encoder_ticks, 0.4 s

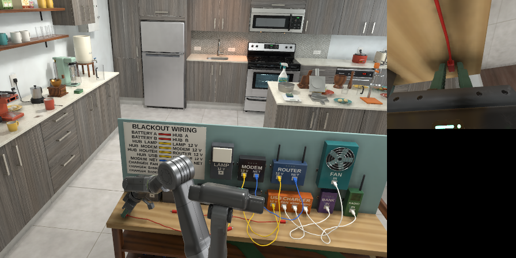R joints -52 35 80 23 40 -44, 432 466 18, 7 50 -87, -99 15 0, 22. Torso joints 313. Base. Camera -682 6 983, 91 10 -40, 12 -99 2
1459,2445,2964,2309,2506,1544,22,313,0,0,2048

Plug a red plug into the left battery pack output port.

1458,2449,2968,2312,2497,1540,0,313,0,0,2048
